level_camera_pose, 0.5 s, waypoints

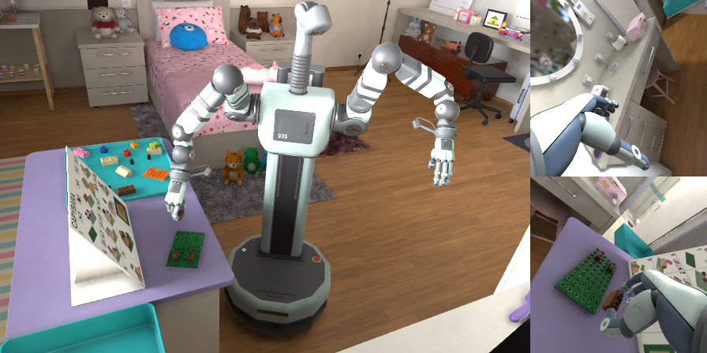R -226 833 1056, 0 100 0, -18 0 -98, 17, tips 14 19 91, 14 58 92, 5 38 53, -8 36 47. L 577 648 1096, 0 100 0, 12 0 99, 81, tips 13 10 103, 18 -89 104, 3 -90 105, -11 -90 102. Base. Camera 1688, 3 53 85, 100 -6 0
R443708514500600500482500402017t500500500i500500500m500500500r500500500 L644662524500600500512500599081t500500500i500500500m500500500r500500500 B500500500

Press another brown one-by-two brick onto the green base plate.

R457715499500600500497500400002t500507498i501491497
